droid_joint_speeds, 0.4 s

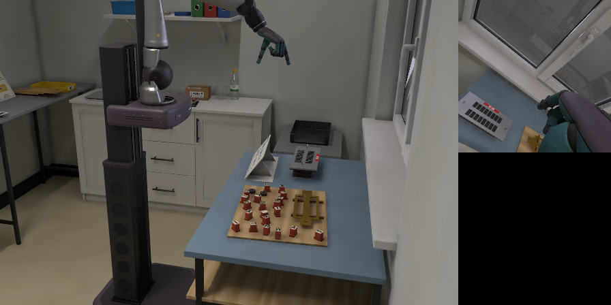R joints -14 1 15 105 -26 43 43, 475 180 464, 0 0 -100, 100 0 0, 72, tips 15 -12 123, 15 105 124, 6 44 75, -10 40 69, -22 38 62. Torso joints 845. Base. Camera 750 -1660 750, -22 91 -34, 97 24 1

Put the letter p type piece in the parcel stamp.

[0.00, 0.01, 0.00, 0.01, -0.06, 0.01, 0.10, 0.30, 0.000, 0.015, 0.003, 0.000, -0.024, 0.003, 0.000, 0.000, 0.000, 0.000, 0.000, 0.000, 0.000, 0.000, 0.000, 0.000, 0.000, 0.000, 0.000]
